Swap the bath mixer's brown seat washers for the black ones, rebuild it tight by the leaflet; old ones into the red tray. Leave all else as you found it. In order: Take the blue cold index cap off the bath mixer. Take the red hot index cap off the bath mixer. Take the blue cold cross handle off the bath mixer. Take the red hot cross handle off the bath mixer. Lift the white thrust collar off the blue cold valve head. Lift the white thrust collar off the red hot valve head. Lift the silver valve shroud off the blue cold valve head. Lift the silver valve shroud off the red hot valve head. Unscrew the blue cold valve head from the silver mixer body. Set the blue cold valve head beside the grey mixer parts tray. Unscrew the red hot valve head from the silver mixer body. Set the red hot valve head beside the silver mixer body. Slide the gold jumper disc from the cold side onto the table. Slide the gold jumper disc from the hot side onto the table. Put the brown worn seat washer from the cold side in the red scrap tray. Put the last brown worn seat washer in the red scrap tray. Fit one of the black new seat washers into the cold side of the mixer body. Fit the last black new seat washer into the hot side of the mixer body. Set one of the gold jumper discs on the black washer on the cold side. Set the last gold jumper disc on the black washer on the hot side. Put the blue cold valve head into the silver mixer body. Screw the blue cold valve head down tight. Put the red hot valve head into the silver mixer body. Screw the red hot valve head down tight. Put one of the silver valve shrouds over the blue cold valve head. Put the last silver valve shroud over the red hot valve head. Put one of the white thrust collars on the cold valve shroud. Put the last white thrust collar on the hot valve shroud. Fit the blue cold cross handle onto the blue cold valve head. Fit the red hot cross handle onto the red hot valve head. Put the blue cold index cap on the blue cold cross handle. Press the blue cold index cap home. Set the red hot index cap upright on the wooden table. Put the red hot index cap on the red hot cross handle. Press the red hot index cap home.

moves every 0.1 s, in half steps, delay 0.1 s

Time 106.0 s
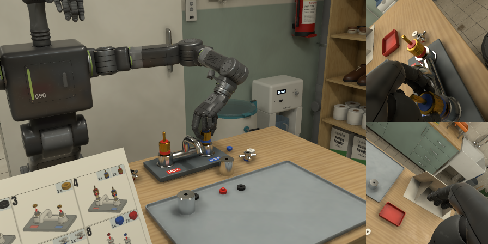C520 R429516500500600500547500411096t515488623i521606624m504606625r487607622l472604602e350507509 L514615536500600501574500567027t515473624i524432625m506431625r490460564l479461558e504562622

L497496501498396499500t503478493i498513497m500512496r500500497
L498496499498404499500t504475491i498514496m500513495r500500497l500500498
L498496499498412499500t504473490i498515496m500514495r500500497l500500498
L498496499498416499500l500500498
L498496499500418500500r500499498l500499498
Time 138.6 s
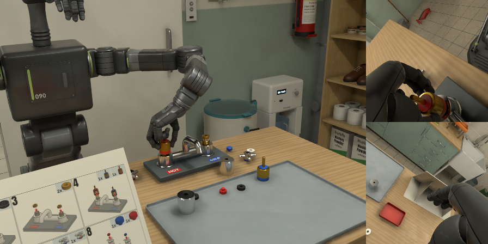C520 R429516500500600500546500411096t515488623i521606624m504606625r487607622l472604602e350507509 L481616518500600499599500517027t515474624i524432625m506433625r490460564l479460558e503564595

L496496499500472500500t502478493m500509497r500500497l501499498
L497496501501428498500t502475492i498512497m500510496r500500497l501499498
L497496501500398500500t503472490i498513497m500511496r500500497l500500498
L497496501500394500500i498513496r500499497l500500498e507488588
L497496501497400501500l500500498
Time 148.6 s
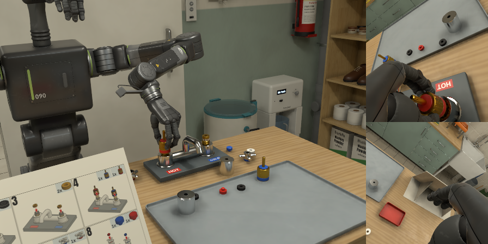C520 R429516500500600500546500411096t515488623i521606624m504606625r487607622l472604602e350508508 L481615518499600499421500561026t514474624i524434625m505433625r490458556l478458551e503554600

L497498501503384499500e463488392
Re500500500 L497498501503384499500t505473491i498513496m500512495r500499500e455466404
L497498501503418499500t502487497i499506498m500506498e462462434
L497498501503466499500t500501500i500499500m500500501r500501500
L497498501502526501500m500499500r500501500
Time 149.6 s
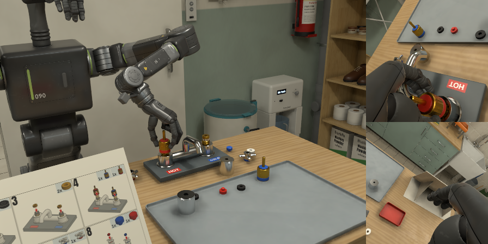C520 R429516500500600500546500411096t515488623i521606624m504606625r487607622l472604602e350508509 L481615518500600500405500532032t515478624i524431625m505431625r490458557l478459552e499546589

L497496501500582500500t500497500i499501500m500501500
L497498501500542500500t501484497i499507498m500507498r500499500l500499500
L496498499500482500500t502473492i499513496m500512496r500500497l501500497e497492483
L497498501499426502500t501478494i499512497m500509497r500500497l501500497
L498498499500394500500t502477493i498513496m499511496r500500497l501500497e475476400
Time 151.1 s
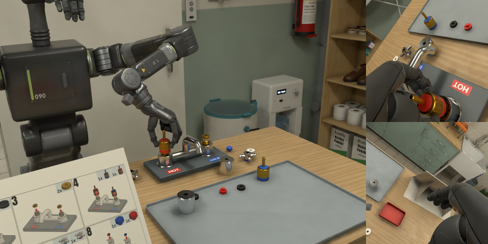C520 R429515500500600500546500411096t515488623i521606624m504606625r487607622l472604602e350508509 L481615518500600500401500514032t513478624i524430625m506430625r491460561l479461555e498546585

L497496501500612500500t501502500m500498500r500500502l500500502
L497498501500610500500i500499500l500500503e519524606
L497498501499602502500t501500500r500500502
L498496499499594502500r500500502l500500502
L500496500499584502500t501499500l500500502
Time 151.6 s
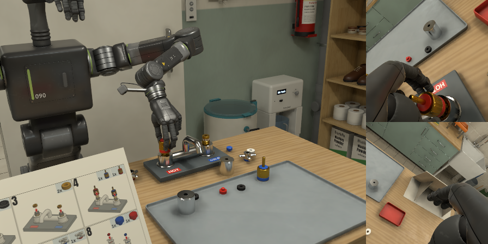C520 R429515500500600500546500411096t515488623i521606624m504606625r487607622l472604602e350508508 L481615518500600501457499590038t514480624i524427625m506427625r491460564l479461558e503551610

L500498500499578502500r499500502
L500498500499574502500
L500498500499574502500
Re502500501 L498496499497576501500e503530488
L498496499498580499500e504546472
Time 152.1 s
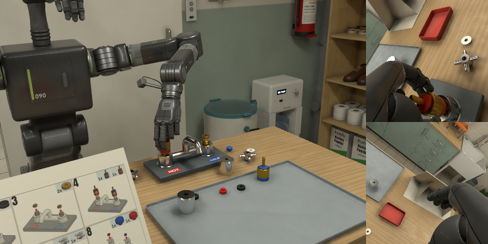C520 R429516500500600500546500411096t515488623i521606624m504606625r487607622l472604602e350508508 L481615518500600501526499597038t515480624i524427625m506427625r490460566l479461560e504555616

L497498501500590500500e504548454
L497498501500600500500t500496500i500504500m500503500
L497498501500608500500t500491500i500509500m500509500
L496498499500604500500t500488500i500512500m500512500
L496498499500568500500t500498499i500501499m500500499
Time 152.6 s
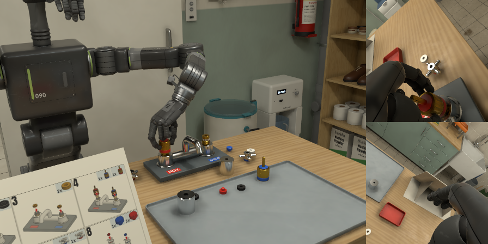C520 R429516500500600500546500411096t515488623i521606624m504606625r487607622l472604602e350508508 L481615518500600500589500547030t515476625i524431626m506430625r490460566l479461560e504564603

L497498501500522500500t501485495i499504498m500503497r500499498l500500498
L499498502501458498500t502472490i498509496m500508495r500500497l501500497e506490538
L499498502501412498500t502469489i498513496m499511496
L496496502499394497500r500500497l501499497
L496496502498398499500t503470490i497515496m500513496r500500497
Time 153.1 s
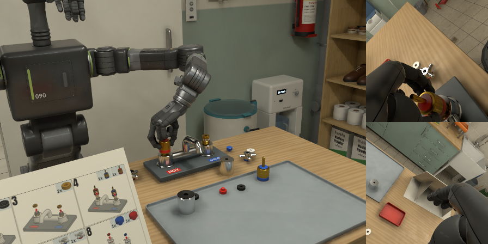C520 R429516500500600500547500411096t515488623i521606624m504606625r487607622l472604602e350508508 L481615518500600500588500548026t515474624i524433625m506432624r490460563l479461557e504564603

L496496499500406500500l500500498
L497496498500410500500t505470489r500499497l500500498
L496496499500416500500e499484528
L497498501500418500500m499513495r500499497l500499498
L497498501501416498500
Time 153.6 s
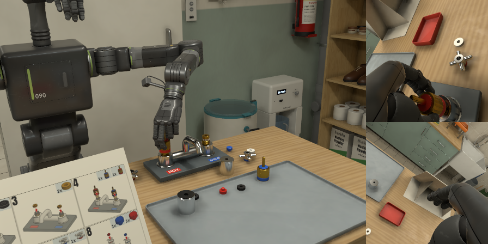C520 R429515500500600500546500411096t515488623i521606624m504606625r487607622l472604602e350508508 L481615518500600500524500597026t514474624i524433625m506432625r490459559l479460554e504562617

L497498501501414498500
L497496501501410498500r500499499l500499499
L498498499501404498500
L498498499501394498500
L498498499501388498500r500499499
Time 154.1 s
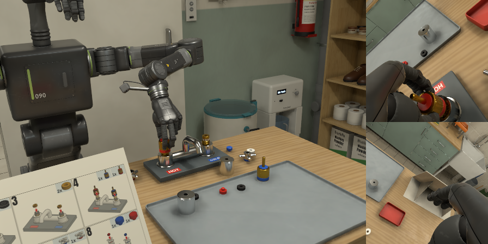C520 R429516500500600500546500411096t515488623i521606624m504606625r487607622l472604602e350508508 L481615518499600500449500586026t514473624i524433625m505432625r490458557l478459552e504560610

L497498501501384498500e479488386
L499498502501382498500
L497498501503384499500e462470394
L497498501503386499500e456444407
L499494502504418498500e462442434
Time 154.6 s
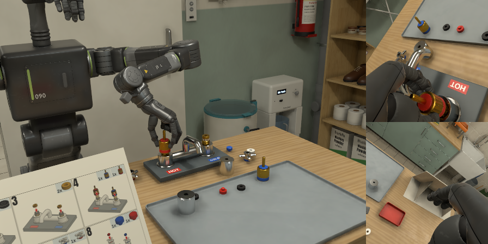C520 R429516499500600500546500411096t515488623i521606624m504606625r487607622l472604602e350508508 L481615518499600498400499503026t514473624i523433625m505432625r490457556l478458551e499557584

L498492503504464498500
L498490503e492478495
L498490503e492476497
L497490501
hold
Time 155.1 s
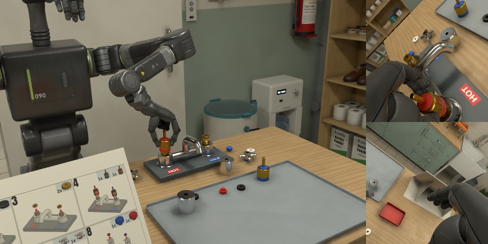C520 R429516500500600500546500411096t515488623i521606624m504606625r487607622l472604602e350508509 L481614518500600500406500467026t515473624i523432625m505432625r490457556l478458551e494547575

L497494501500500500500
L497496501
hold
L497490501
L497476501e494480501
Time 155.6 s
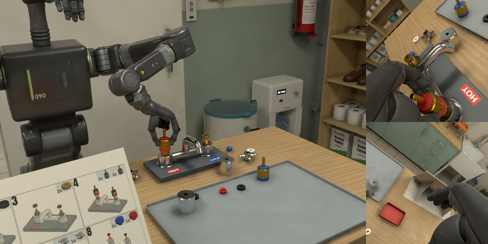C520 R429516500500600500546500411096t515488623i521606624m504606625r487607622l472604602e350508509 L481613518500600500406500467026t515473624i523432625m505432625r490457556l478458551e494547575

L497458501e492468504
L498438499500504500500
L501432496500510500500
L503446492500518500500
L504472486500526500500
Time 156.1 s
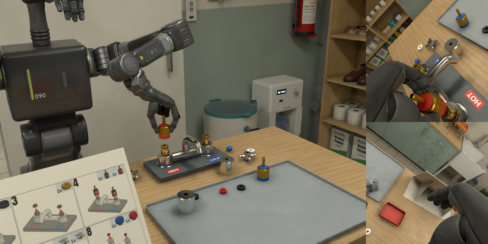C520 R429515500500600500546500411096t515488623i521606624m504606625r487607622l472604602e350508508 L481601517500600500404500472026t515473624i523432625m505432625r490457556l478458551e493540578

L507496483500532500500
L508510481500536500500
L508518481500538500500
L509518479498540499500e509508515
L509516479498538499500
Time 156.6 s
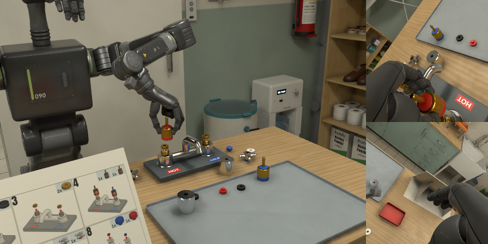C520 R429516500500600500546500411096t515488623i521606624m504606625r487607622l472604602e350508508 L484602512500600500400500502026t515473624i524432625m505432625r490457556l478458551e495541581

L506514480498538499500
L506516480500538500500
L508514481500538500500
L509514479498538499500
L508516481498538499500
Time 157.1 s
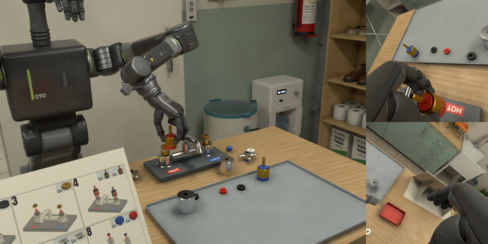C520 R429515500500600500546500411096t515488623i521606624m504606625r487607622l472604602e350508509 L487607507500600500407500536026t515473624i524432625m505432625r490457556l478458551e497544585

L506516480500538500500t503471489e507510514
L508516481500536500500e508508517
L509514479498538499500e508510517
L509516479498538499500
L509516479499538502500
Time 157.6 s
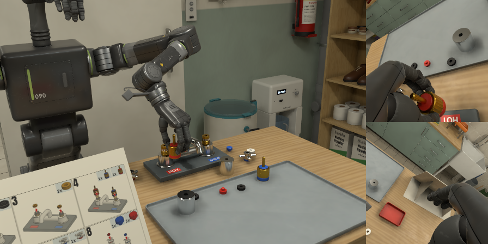C520 R429516500500600500546500411096t515488623i521606624m504606625r487607622l472604602e350508508 L489612501501600500424500565026t514473624i524432625m505432625r490457556l478458551e499547589

L506516480499538502500
L509514479498538499500
L508520481498536499500
L507528483500534500500
L505540484500528500500
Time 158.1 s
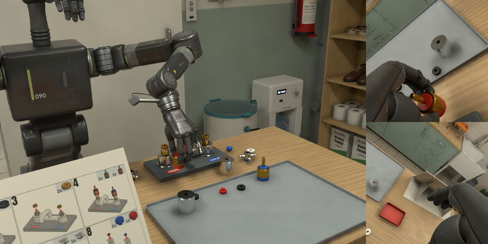C520 R429516500500600500546500411096t515488623i521606624m504606625r487607622l472604602e350508508 L492618496500600500450500587026t514473624i524432625m505432625r490457556l478458551e501552592

L502550489499520502500i498516495e501522491
L499550494497512501500e499516490
L498538499e500514493
L497520501t501482495i499510497m501508498e501514496
Lt500497500i500502500m500501500e501510498
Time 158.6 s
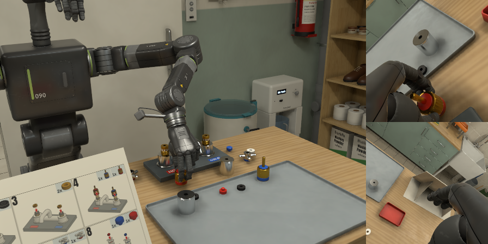C520 R429516499500600500546500411096t515488623i521606624m504606625r487607622l472604602e350508508 L493631494500600500462500592026t514474624i524433625m506432625r490457556l478458551e501557590

L497496501500498500500t500501500i500499500m500499500
Lt501501500i499498500m499499500
Lt501501500i499498500m500498500
Lt500501500i500497500m500498500
Lt500507500i500493500m500493500r500501502l500501501
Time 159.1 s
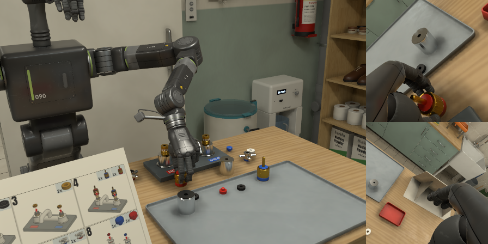C520 R429515500500600500546500411096t515488623i521606624m504606625r487607622l472604602e350508509 L493630494500600500461500592032t514477625i524430626m505430625r490457556l478458551e501557590

Lt501508500m501494500r500503503l501503503
Lt501505500r500502506l501502505
Lt501504500i500499500r500501504
Lt501504500
L496498502500498500500t501505500r500500502l500500502
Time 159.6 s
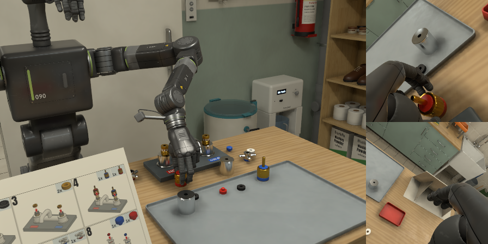C520 R429516500500600500546500411096t515488623i521606624m504606625r487607622l472604602e350508509 L493630494500600500461500592042t514480624i524423626m506424625r490460562l479461556e501557590

Lr500500502
L496484502t501506501r500500502l500500502
L496466502r500500502
L499436502t501505501r500500502l501500502
L499410502t500498500i500503500m500502500e496462514
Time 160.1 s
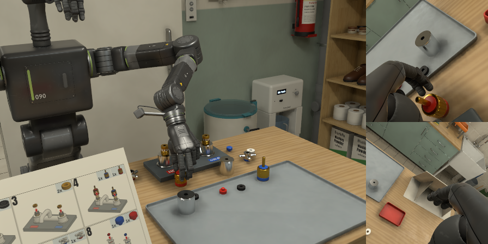C520 R429516500500600500546500411096t515488623i521606624m504606625r487607622l472604602e350508509 L493626494500600500460500592047t515485625i524423626m506424625r490460565l478461559e501556590

L502396508t500494500i500506500m500505500
L507400519500496500500i500506500
L519426544501490498500t499494500i500504500m500505500
L531448566501486498500t499495500
L543478588500482500500t500493498i500504499m500503499l500500499
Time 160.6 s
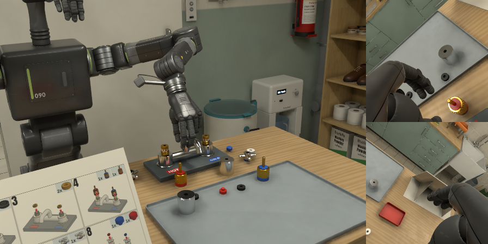C520 R429516499500600500546500411096t515488623i521606624m504606625r487607622l472604602e350507508 L496604500500600500456500590034t515479625i524430626m506430625r490460566l479461560e502548598

L550494599500478500500t500498500i500501500m500501500e508514594
L552502603500476500500
L549504601502478501500
L546512594502478501500l500500501
L542522585503480499500
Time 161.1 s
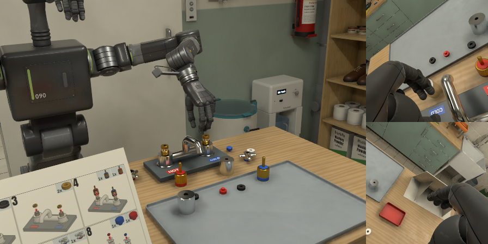C520 R429515500500600500546500411096t515488623i521606624m504606625r487607622l472604602e350508508 L509604526500600499440500580030t515476625i524431626m506431625r490460566l479461559e503553622

L527528558501488498500
L514530530500494500500
L503520509
hold
hold
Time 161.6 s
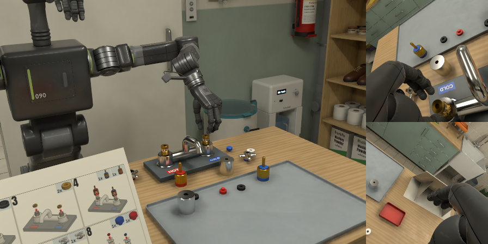C520 R429515500500600500546500411096t515488623i521606624m504606625r487607622l472604602e350508508 L514610536500600499433500574030t515476625i524431626m506431625r490460566l479461560e501561634

L496498499
L497498501
L497500501
L498504499501500498500
L498512499
L498520499
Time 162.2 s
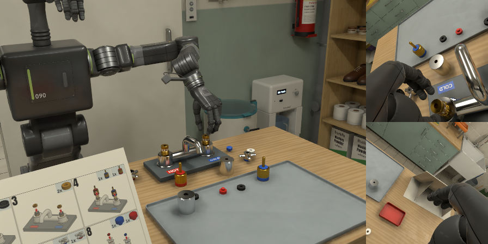C520 R429515500500600500546500411096t515488623i521606624m504606625r487607622l472604602e350508508 L514611536500600500433500574030t515476625i524431626m506431625r490460566l479461560e501561634

L500522500
L498518499
L498510499t500493500i500506500m500505500
hold
L497500501500498500500t500493500i500506500m500505500
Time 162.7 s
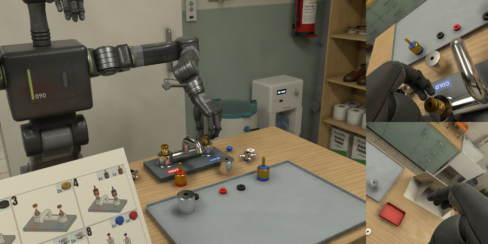C520 R429515500500600500546500411096t515488623i521606624m504606625r487607622l472604602e350508508 L514616536500600500433500574024t515473625i524434626m506434625r490460566l479461560e501561633

L497498501t500499499i500506499m500505500
Li500502499m500505500
Lt500497499m500500499
Lt501490498i499503499m500500499l500500499
Lt501485497i499505499m500503499r500500497l500500497
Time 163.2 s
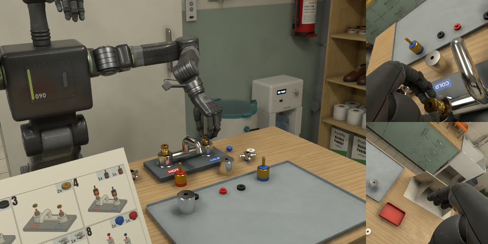C520 R429515500500600500546500411096t515488623i521606624m504606625r487607622l472604602e350508508 L514616536500600500433500574019t515472625i524438625m506438625r490460566l479461560e501561633

L497494501t501487497i499506499m500504499l501500497
L497488501r500500497
L498482499i499507498m500505498r500500497l501499497
L498480499
L497482501r500500497l500500498
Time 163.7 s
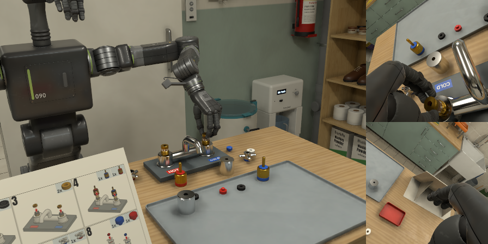C520 R429515500500600500546500411096t515488623i521606624m504606625r487607622l472604602e350508508 L514614536500600500433500574017t515469624i524438626m506438625r490460561l479460555e501561633

Lr500500497l500500498
hold
Lt502489497r500499498l500499498
hold
L500498500
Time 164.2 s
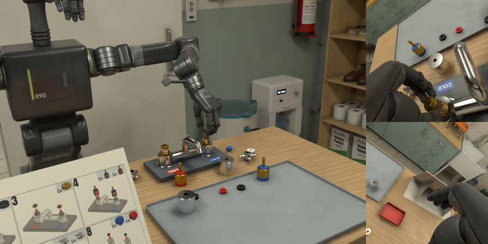C520 R429515500500600500546500411096t515488623i521606624m504606625r487607622l472604602e350508508 L514613536500600500433500574017t515469625i524438626m507438625r491460558l479460552e501561633

L507500507500498500500t501491497m499503498r499499499l500499499
L518502516500494500500t501491498
L537508531500490500500i499506498m500503499r499499499
L554514545500486500500t501491498r500498499
L566520555500482500500r500499500
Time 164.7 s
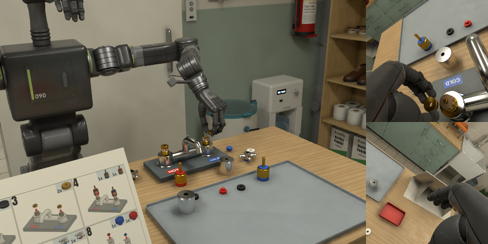C520 R429515500500600500546500411096t515488623i521606624m504606625r487607622l472604602e350508508 L520615541500600500429500570017t515470625i524438626m506438625r490458557l478459551e501562636

L575520561501478498500i499505499
L576520562501478498500
L576524562500478500500
L570534558500482500500
L561544549501484498500
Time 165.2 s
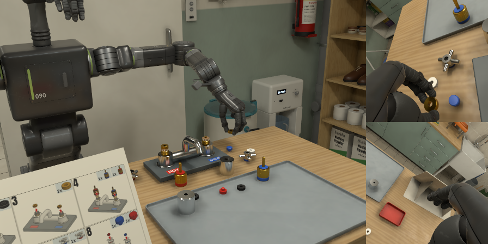C520 R429515500500600500546500411096t515488623i521606624m504606625r487607622l472604602e350508508 L539621557500600500417499556017t515470625i524438626m506438625r490458557l478459551e497567645

L542552535501488498500
L523552520t501490498i499506498
L509540508498496499500
L501524503t501492498i499505498m500503499r500499499
L497510501t500497499i499502499m500501499r500500499
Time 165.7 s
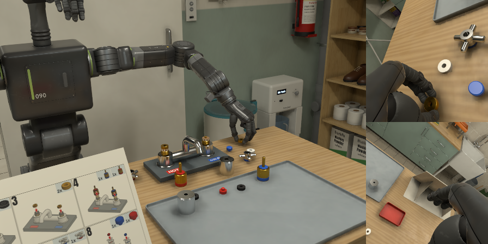C520 R429515500500600500546500411096t515488623i521606624m504606625r487607622l472604602e350508508 L548633563500600500413500549017t515470625i524438626m506438625r490458557l478459551e496568647

Lt500501500i500499500m500499500r500501500
Lt500501500i500499500m500499500r500500501
Lt500502500i500498500m500498500
Lt500503500i500498500m500498500
Lt500506500i500494500m500495500r500500501l500500501
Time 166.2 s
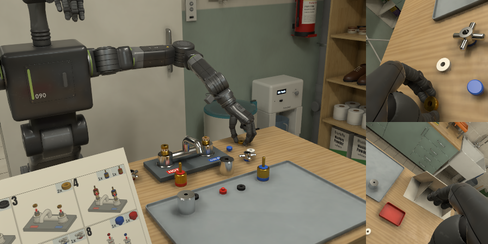C520 R429515500500600500546500411096t515488623i521606624m504606625r487607622l472604602e350508508 L548634563500600500413500549020t515471625i524435626m506436625r490457557l478459551e496568647

Lt500507500m500495500r500501502l500500503
Lt500506500i499497500r500503504l500501503
L498498499r500502504l501503504
L498498499500498500500r500502504l501502503
Lt500499500r500500502l500500502
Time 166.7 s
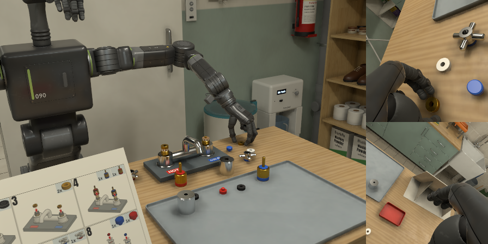C520 R429515500500600500546500411096t515488623i521606624m504606625r487607622l472604602e350508508 L548634563500600500413500549033t515478625i524431626m507431625r490460562l479461556e496568647

Lt500498500r500500502l500500502
L497490501r500500502
L496476499t500498500r500500502l500500502
L488454492500502500500r500500502
L473436482500506500500r500499501
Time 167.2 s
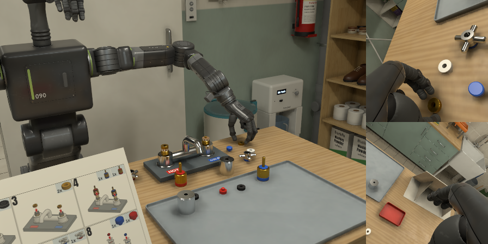C520 R429515500500600500546500411096t515488623i521606624m504606625r487607622l472604602e350508508 L547631563500600500413500549031t515476625i523430626m507431625r490460565l478461559e496568647

L451428468500514500500l501500501
L430438457500520500500
L418448446500524500500
L411456442502524501500
L410460441502524501500
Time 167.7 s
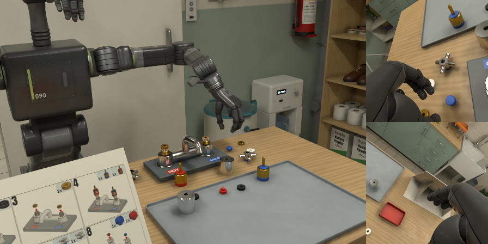C520 R428515500500600500546500411096t515488623i521606624m504606625r487607622l472604602e350508508 L532616553500600500421500561030t515476625i523430626m507431625r490460566l479461560e497567646

L409462442500524500500
Re503500502 L407460441500526500500e514474461
L409460442500526500500
L410456441500526500500
L409462442502524501500
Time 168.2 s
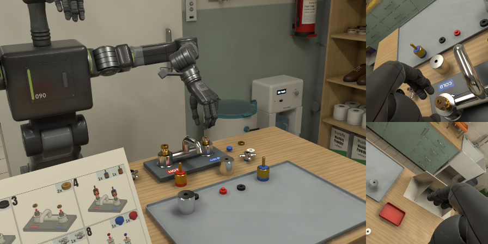C520 R429515500500600500546500411096t515488623i521606624m504606625r487607622l472604602e350508508 L509606537501600500437500577030t515476625i523430626m507431625r490460566l479461560e500562636

L409462442499524502500
L411462442499526502500
L417472448500524500500
L425490453500520500500e502470446
L444518465499516502500
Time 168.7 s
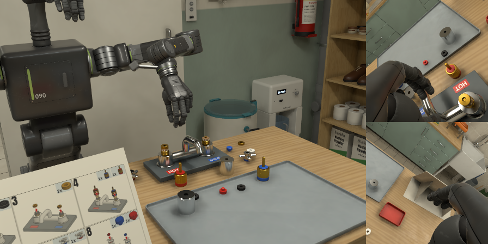C520 R429515500500600500546500411096t515488623i521606624m504606625r487607622l472604602e350508508 L487598522501600501455500589030t515476625i523430626m507431625r490460566l479461560e503553620

L464546479499510502500
L479558491
L492550497500502500500
L497530501
L497512501
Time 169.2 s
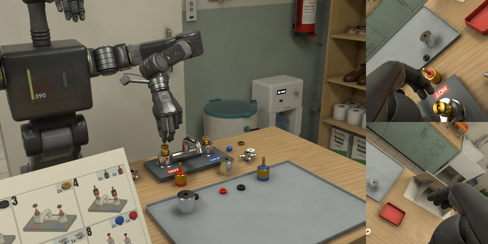C520 R429516500500600500546500411096t515488623i521606624m504606625r487607622l472604602e350508508 L481610518500600501461499592030t515476625i523430626m507431625r490460566l479461560e504553612

hold
hold
hold
L499504502
L499510502
L497516501498500499500
